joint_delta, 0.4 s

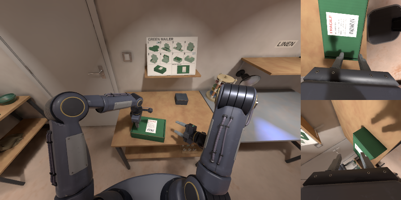R joints 5 36 -45 136 104 79 -62, 408 -244 166, 77 54 -34, -48 15 -86, 60. L joints -16 47 15 88 -34 60 -60, 484 17 156, 0 0 -100, -96 30 0, 45. Torso joints 488. Base. Camera 56 -12 768, 73 -10 -68, -13 -99 0

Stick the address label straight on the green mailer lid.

L580456498497505517405517 B500500500
